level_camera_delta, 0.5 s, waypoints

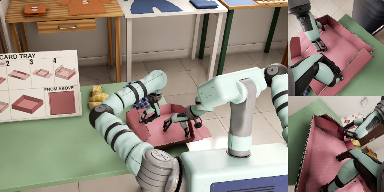R 165 959 1108, -2 100 2, -93 -3 36, 81, tips 13 -8 102, 18 89 104, 3 90 105. L 23 897 1097, -67 70 -23, -66 -71 -23, 0, tips 13 -27 103, 18 -36 103, 3 -36 104. Base. Camera 972, 2 57 82, 100 -3 0

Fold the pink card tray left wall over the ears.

R502511499498500497489t500501500i500500500m500492502 L504511502497499506500t505467481i498512493m502511493 B500500500
